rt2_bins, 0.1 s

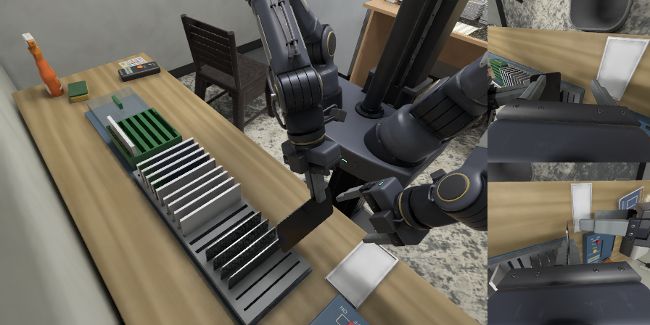R 420 144 968, 1 44 -90, 1 90 44, 3. L 386 223 944, 1 -53 -85, 1 85 -53, 89. Base. Camera 777 316 1449, -45 -52 -73, -77 64 2

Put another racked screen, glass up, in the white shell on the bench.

0 115 125 127 142 128 129 255 128 120 134 117 127 128 48 128 128 128
